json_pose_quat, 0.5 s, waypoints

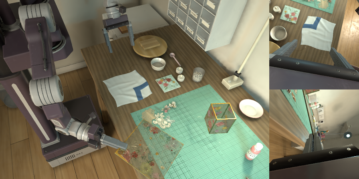R 211 -613 53, 72 -69 -6, 5 -4 100, 3. L 385 -172 179, 2 -45 -89, -100 -6 0, 110. Camera 90 -981 845, 27 60 -76, 91 -41 0
{"right": {"position": [0.211, -0.613, 0.053], "rotation": [0.631, 0.670, 0.288, 0.264], "gripper": 0.003}, "left": {"position": [0.385, -0.172, 0.179], "rotation": [0.161, 0.708, -0.667, 0.168], "gripper": 0.110}}

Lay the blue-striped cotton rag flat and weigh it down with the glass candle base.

{"right": {"position": [0.253, -0.470, 0.066], "rotation": [0.507, 0.590, 0.473, 0.413], "gripper": 0.000}}
